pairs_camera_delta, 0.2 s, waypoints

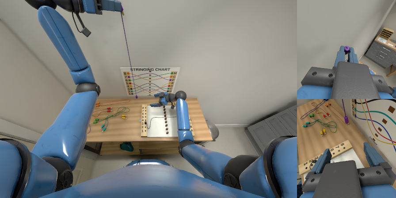R 44 11 802, -77 13 62, 34 -75 57, 94. L -123 -360 384, 79 -33 51, 58 65 -49, 14. Base. Camera 1597, 0 -60 -80

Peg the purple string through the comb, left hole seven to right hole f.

R: position x=+0 y=+0 z=+0 | L: position x=+0 y=+0 z=+0 grip=-14 | base forward=+0 left=+0 turn_left=+0.0
